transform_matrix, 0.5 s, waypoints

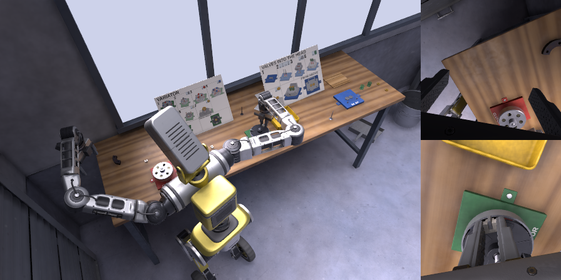R 185 -589 71, -1 0 -100, -97 -23 1, 17. L 471 308 286, 0 0 -100, 61 -80 0, 110. Base. Camera -576 327 1371, 53 -36 -77, -65 -75 -9
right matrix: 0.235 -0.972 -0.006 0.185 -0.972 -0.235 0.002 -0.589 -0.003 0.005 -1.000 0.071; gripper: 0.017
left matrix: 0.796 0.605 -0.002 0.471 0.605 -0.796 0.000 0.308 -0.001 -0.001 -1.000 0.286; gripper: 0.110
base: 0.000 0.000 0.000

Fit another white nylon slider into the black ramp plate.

right matrix: 0.235 -0.972 -0.006 0.185 -0.972 -0.235 0.002 -0.589 -0.003 0.005 -1.000 0.080; gripper: 0.032
left matrix: 0.796 0.605 -0.002 0.472 0.605 -0.796 0.000 0.307 -0.001 -0.001 -1.000 0.285
